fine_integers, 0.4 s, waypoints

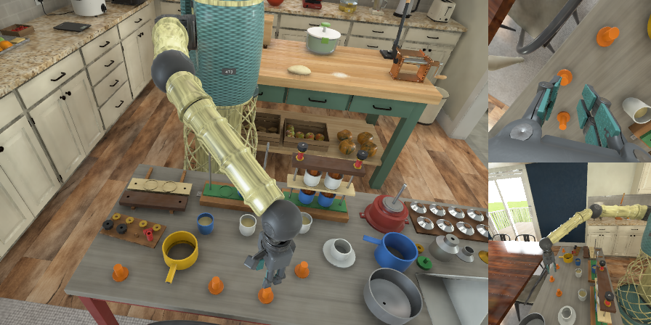R 994 -8 960, -2 1 -100, -99 -15 2, 40. Camera 1343 -193 1674, -73 19 -66, 19 98 7
99445,-755,95997,23832,-20396,-309,4028

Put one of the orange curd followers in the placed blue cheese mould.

100815,-597,94729,23775,-20530,-38,4028
